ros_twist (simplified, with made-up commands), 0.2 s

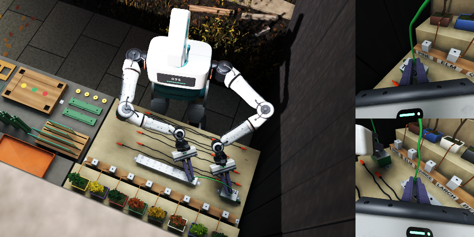R 589 154 63, 75 39 -54, 46 -89 0, 11. L 634 361 78, 76 38 -53, 46 -89 1, 11. Base. Camera 990 117 1793, -39 -5 -92, -15 99 2

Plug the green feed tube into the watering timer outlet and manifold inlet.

right_twist: {linear: {x: -0.002, y: -0.001, z: -0.018}, angular: {x: 0.00, y: 0.00, z: 0.00}}
right_gripper: {position: 0.000}
left_twist: {linear: {x: -0.001, y: -0.002, z: -0.016}, angular: {x: 0.00, y: 0.00, z: 0.00}}
left_gripper: {position: 0.000}
cmd_vel: {linear: {x: 0.000, y: 0.000}, angular: {z: 0.00}}
